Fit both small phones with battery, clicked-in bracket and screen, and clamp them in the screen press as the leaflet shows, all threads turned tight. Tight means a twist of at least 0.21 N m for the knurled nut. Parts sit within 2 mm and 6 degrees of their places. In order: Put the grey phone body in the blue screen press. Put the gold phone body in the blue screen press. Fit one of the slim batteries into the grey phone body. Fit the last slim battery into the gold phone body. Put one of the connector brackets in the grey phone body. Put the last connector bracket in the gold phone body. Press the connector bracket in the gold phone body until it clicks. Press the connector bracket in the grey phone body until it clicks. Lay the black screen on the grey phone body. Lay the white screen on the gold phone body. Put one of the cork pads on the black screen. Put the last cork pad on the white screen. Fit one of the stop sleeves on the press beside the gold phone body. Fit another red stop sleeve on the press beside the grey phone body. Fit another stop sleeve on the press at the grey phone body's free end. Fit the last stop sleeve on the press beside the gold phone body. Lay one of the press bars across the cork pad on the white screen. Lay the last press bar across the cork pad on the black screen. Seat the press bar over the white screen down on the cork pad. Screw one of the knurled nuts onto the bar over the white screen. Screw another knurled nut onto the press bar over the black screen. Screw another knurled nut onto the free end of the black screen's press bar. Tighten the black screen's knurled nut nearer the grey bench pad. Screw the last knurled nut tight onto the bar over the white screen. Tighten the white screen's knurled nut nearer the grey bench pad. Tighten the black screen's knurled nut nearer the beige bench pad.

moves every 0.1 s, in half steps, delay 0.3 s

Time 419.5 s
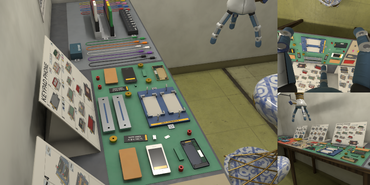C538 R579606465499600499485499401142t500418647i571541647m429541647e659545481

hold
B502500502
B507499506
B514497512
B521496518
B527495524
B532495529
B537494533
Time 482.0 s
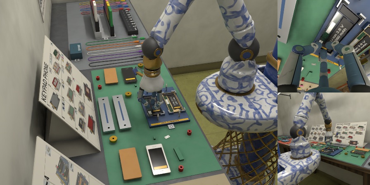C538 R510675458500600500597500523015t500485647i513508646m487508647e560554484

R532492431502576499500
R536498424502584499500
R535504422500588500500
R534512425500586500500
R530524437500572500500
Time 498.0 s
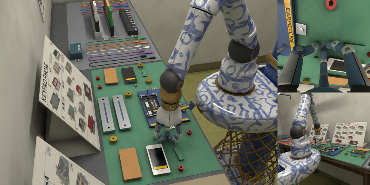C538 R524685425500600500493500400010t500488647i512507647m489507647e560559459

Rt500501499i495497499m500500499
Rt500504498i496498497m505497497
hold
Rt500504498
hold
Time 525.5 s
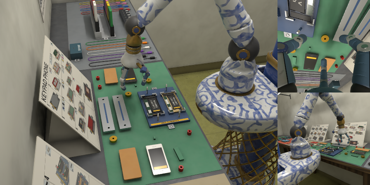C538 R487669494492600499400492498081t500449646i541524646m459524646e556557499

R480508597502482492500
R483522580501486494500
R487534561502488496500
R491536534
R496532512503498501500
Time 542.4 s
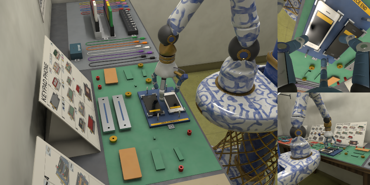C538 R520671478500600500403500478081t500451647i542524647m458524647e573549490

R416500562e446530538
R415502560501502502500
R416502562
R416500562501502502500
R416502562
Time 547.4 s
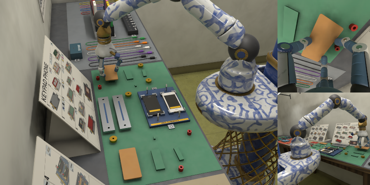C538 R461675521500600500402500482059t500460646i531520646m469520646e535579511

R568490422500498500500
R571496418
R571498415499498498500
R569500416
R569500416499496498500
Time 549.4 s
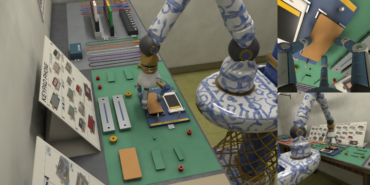C538 R507678467500600500403500477059t500460646i531520646m469520646e558555487

R500508500
hold
R500502500
hold
hold
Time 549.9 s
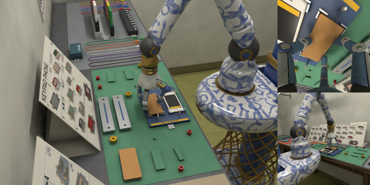C538 R507679467500600501403500477059t500460646i531520646m469520646e557555487

Rt500503499m500498499
Rt500500499i502499500m498499500
Rt500495500i507502500m493502500
Rt500492501i510504501m490504501
Rt500492501i510504501m491504501
Rt500494500i506503500
hold
Rt500499500
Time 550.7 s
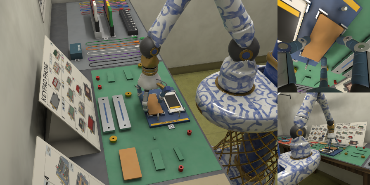C538 R508680467500600500403500477076t500454647i539523647m461523647e557555487

Rt500501500
R500498500
R499492498
R498478494
R496466486
R490466463
R482472440
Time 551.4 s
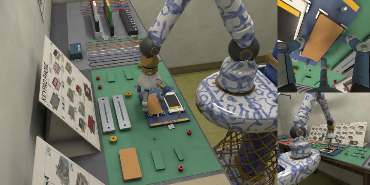C538 R507678467500600500403500477080t500452646i542524647m459524647e558555487

R476484420
R473496408500502500500e464522474
R471500402e458528468
R471500402
R473502400
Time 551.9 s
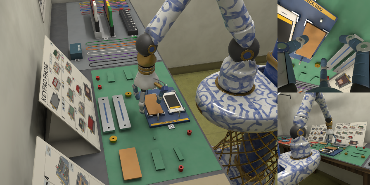C538 R503671451500600501403500477080t500452646i542524647m459524647e555556481

R471502402
R471500402498502501500
R471500402
R473502403
R472502406
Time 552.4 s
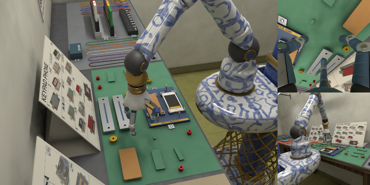C538 R495671424501600501402501478080t500452646i542524647m459524647e544566468

R476510420
R484520439
R489528462
R493528483
R498516497
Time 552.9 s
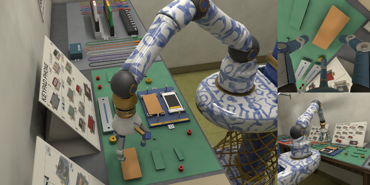C538 R488673399501600501402501479080t500452646i542524647m459524647e537580453

hold
hold
R500500500
R500502500t500497500i502501500m497502500
R498508501
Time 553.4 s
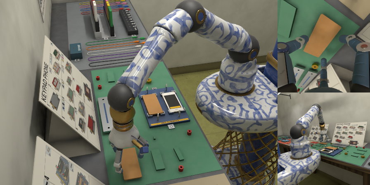C538 R487677395501600500402501479080t500452646i542524647m459524647e536582451

R497514502500502500500
R498518501
R501518502
R501514502
R500510500
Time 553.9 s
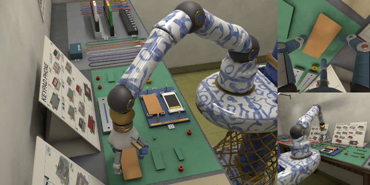C538 R487680395500600500402500480085t500449646i544525647m456525647e536584451

hold
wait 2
Rt500506500i495497500m505497500
Rt500511500i490494500m509495500
Rt500512500i490494500m510494500
Rt500512500i490494500m510494500
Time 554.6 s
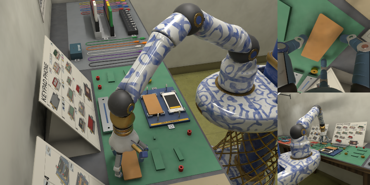C538 R487683395500600500402500480085t500449646i544525647m456525647e535585450

Rt500502500i497498500m503498499
Rt500502499i495497498m505497498
hold
Ri497497499
hold
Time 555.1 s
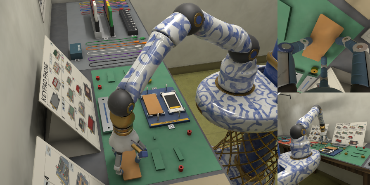C538 R487682395501600500402501480062t500461647i533520647m467520647e535585450

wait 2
R500498500
R500494500
R500490500
R502476503
R504462509
R515452526
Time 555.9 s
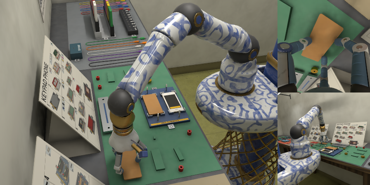C538 R487682395501600500402501480059t500460646i531520646m469520646e535584450

R526450547
R537460571500498500500
R545476587
R550490594
R552496595e541450559
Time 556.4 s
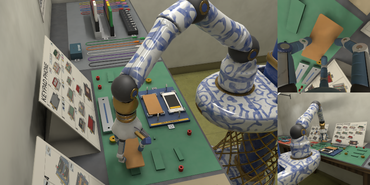C538 R491671403500600500402500479059t500460646i531519646m469520646e542571459

R552498595
R552498598501498497500
R552500598
R551500596
R552498595
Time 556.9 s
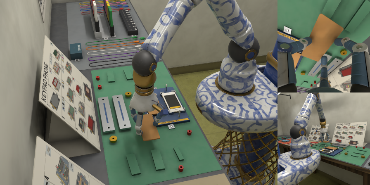C538 R505669429499600499402499478059t500460646i531519646m469520646e555557475

R552498595
R551502593502498499500
R549506592
R540518576
R530530557
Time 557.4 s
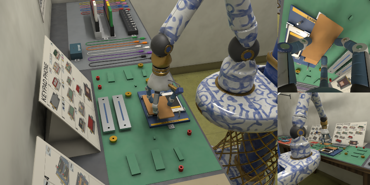C538 R519669456499600499403499477059t500460646i531519646m469520646e572549484

R517534534
R510532515
R502520503
R500506500
hold
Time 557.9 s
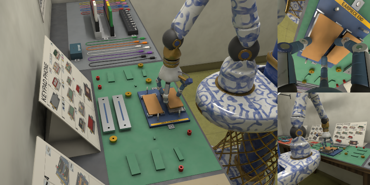C538 R528676472500600500403500477059t500460646i531519646m469520646e574548486

hold
R500500500
R500504500
R500508500
R500510500
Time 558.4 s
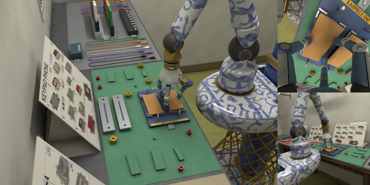C538 R528678472500600500403500477059t500460646i531519646m469520646e573549486

hold
hold
R500500500
hold
hold
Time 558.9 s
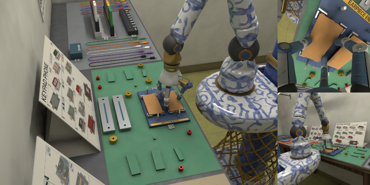C538 R528679472500600500403500477059t500460646i531519646m469520646e571549487

Rt500501500i502499500m498499500
Rt500496501i507502501m493502501
Rt500492500i511504501m490504501
Rt500492500i509505501m491505501
Rt500493500
Rt500498500
hold
Rt500501500
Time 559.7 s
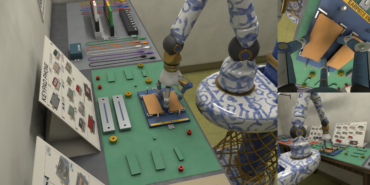C538 R528679472500600500403500477078t500453646i540523647m460523647e571549487

R501498502
R500494500
R500486500
R500482500
R500488500499502498500
R500496500
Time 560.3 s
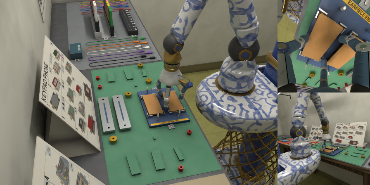C538 R528678472500600500403500477080t500452647i541524647m459524647e572549486

hold
hold
R503482491500498500500t500506500i495497500m505497500
R507466478500494500500t500511500i490494500m510494500
R518470457500488500500t500512500i490494500m510494500
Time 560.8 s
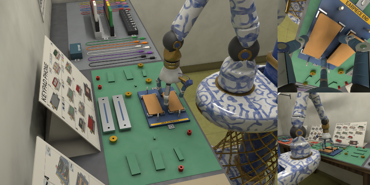C538 R528676472500600500403500478080t500452647i541524647m459524647e574548486

R527484432500482500500t500512500i489494500m511494500
R534494413500478500500t500512500i489493500m511494500
R539498405500476500500t500512500i489493500m511494500
R539500403499474498500t500506500i495497499m505497500
R537506404497474499500t500508497i489494495m511494496
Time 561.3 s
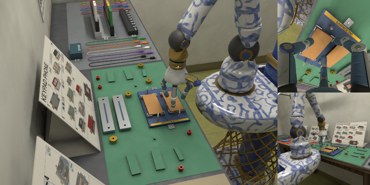C538 R534670457500600501406500465048t500469647i528516647m472516647e581547482

R532518417497478499500t500502500i497498500m502498500
R527530435497484499500t500504499i495497498m506496498
R515536461497490499500t500513495i485491492m515491492
R506534484t500499501i501501501m500500501
R502520496t500505498i493496497m507496497
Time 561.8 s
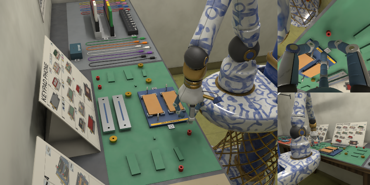C538 R544674434500600500416500446026t500478646i518510646m482511646e574549476

Rt500494503i508505505m492505505
R500500500500500500500
hold
Rt500498501
R500508500
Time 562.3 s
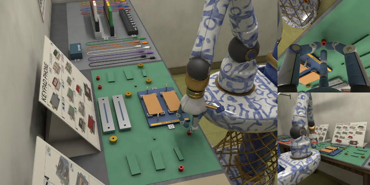C538 R545679431500600500417500445020t500481646i515509645m485509646e569551473

R497516499
R497520499
R500518500
R501514502
R500510500
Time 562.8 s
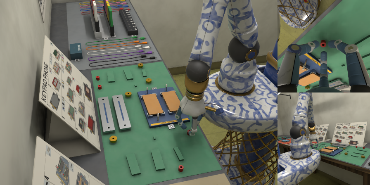C538 R544682431500600500417500445026t500479646i518510646m482511647e566552471

R500504500
hold
hold
R500500500t500505500i496498500m505497500
hold
Rt500505500i496497500m505497500
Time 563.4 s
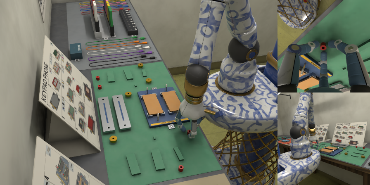C538 R544684431500600500417500445026t500479646i518510646m482511647e565553470

Rt500505500i496497500m505497500
Rt500505500i496497500m505497500
Rt500503500i495498500m505497500
Rt500502498i496498498m504497497
Rt500506496i492496495m508495494
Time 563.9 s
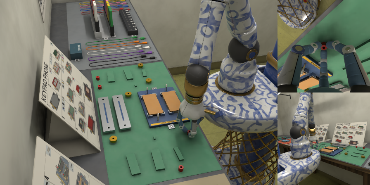C538 R544684431500600500417500445013t500486647i513507647m488507648e565553470

Rt500507496i492495494m509495494
hold
Ri493495496
hold
Rm508495496
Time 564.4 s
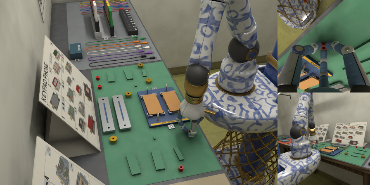C538 R544684431500600500417500445011t500486646i512507646m489507647e565553470

R500498500
R500496500
R500486500
R498472501
R497458507500498500500
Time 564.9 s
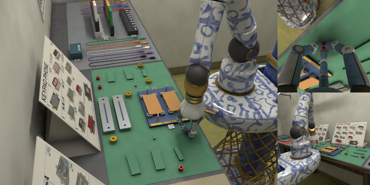C538 R544684431500600500417500445011t500486646i512507646m489507647e565553470

R494446516500496500500
R487444535500492500500
R478458558502486499500
R473474568502482499500
R473490565500484500500
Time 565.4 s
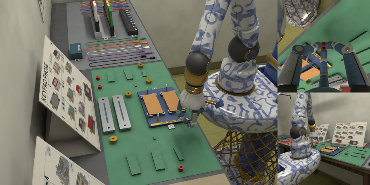C538 R543672435500600500419500442011t500486646i512506646m489507647e576548477

R481502551500486500500
R489512534502490499500
R493514519
hold
hold
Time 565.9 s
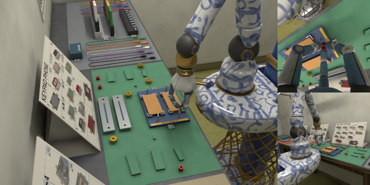C538 R537670450500600500427500431011t500486646i512506646m489507647e581547482

hold
R498502501m507494495
R498504504
R499512503
R500520500
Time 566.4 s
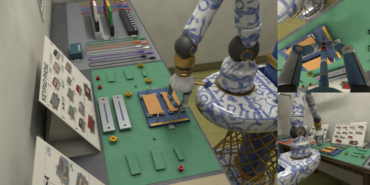C538 R536671451501600500428500431011t500486646i512506646m489506647e580547482

R500526500
R500530500
R500528500e467510505
R500524500e472508504
R501518502
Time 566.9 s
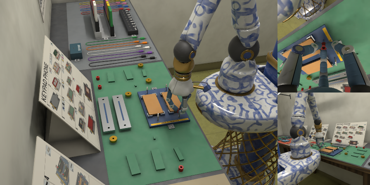C538 R536677452501600500428501431011t500486646i512506646m489506646e573549481

R502514499
hold
hold
Rm507495496
hold
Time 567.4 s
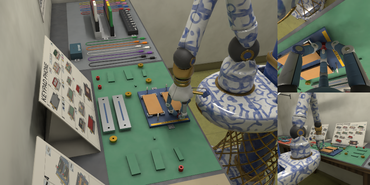C538 R536682452500600500428501431011t500486646i512506646m489506646e568550481

Rt500505498i495496498m505496498
Rt500502499i498499499m502499499
Rt500499500i501500500m499500500
Rt500499500i501501500m499500500
Rt500498500i502501500m499501500
Rt500498500i502501500m498501500
